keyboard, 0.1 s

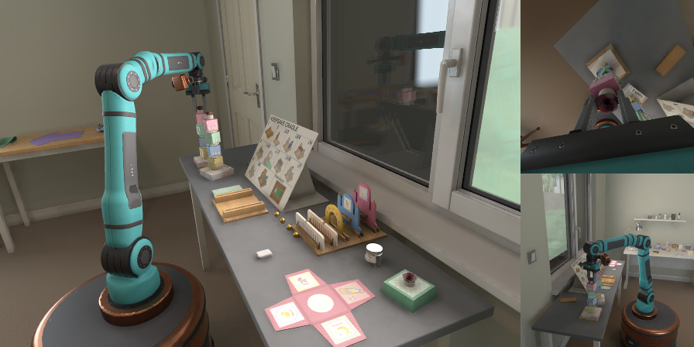R -317 268 1683, 0 100 0, 100 0 -6, 35. Base. Camera 553, -3 35 94, 100 7 0

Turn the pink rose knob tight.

> x11
